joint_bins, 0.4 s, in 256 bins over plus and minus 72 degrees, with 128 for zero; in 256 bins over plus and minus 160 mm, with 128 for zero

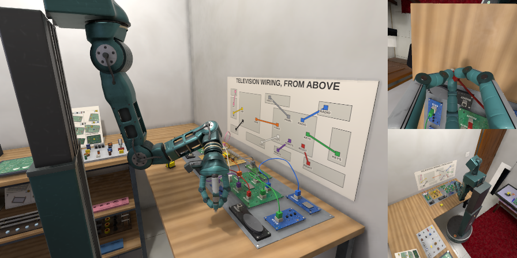R joints 23 4 110 -64 -104 -109, 326 -256 887, -16 -33 -93, 42 83 -37, 5, tips 0 -7 151, 11 6 151, -11 6 151. Torso joints 709. Base. Camera 53 -727 1294, 39 87 -28, 90 -42 -5

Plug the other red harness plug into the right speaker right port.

148 141 128 178 126 103 33 128 128 128 128 128 128 128 128 128 128 128 128 128
